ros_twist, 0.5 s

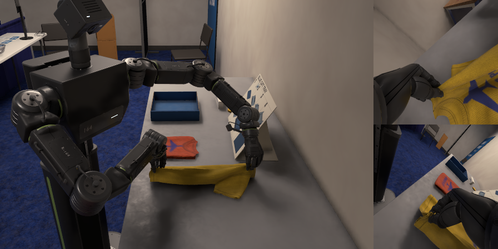R 240 127 81, 1 -1 -100, -60 80 -1, 0, tips 12 30 105, 18 42 105, 3 42 106, -11 38 103, -23 40 92. L 530 350 82, 0 0 -100, -69 73 0, 0, tips 13 -32 106, 19 -44 106, 5 -45 107, -11 -38 102, -23 -39 92. Base. Camera 934 -640 808, -51 72 -46, 82 58 1

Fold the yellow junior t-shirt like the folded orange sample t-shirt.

right_twist: {linear: {x: -0.045, y: 0.060, z: 0.081}, angular: {x: 0.00, y: 0.00, z: 0.00}}
right_gripper: {position: 0.000}
right_thumb: {thumb_x: 0.000, thumb_y: 0.000, thumb_z: 0.000}
right_index: {index_x: 0.000, index_y: 0.000, index_z: 0.000}
right_middle: {middle_x: 0.000, middle_y: 0.000, middle_z: 0.000}
right_ring: {ring_x: 0.000, ring_y: 0.000, ring_z: 0.000}
right_little: {little_x: 0.000, little_y: 0.000, little_z: 0.000}
left_twist: {linear: {x: -0.045, y: 0.061, z: 0.080}, angular: {x: 0.00, y: 0.00, z: 0.00}}
left_gripper: {position: 0.000}
left_thumb: {thumb_x: 0.000, thumb_y: 0.000, thumb_z: 0.000}
left_index: {index_x: 0.000, index_y: 0.000, index_z: 0.000}
left_middle: {middle_x: 0.000, middle_y: 0.000, middle_z: 0.000}
left_ring: {ring_x: 0.000, ring_y: 0.000, ring_z: 0.000}
left_little: {little_x: 0.000, little_y: 0.000, little_z: 0.000}
cmd_vel: {linear: {x: 0.000, y: 0.000}, angular: {z: 0.000}}
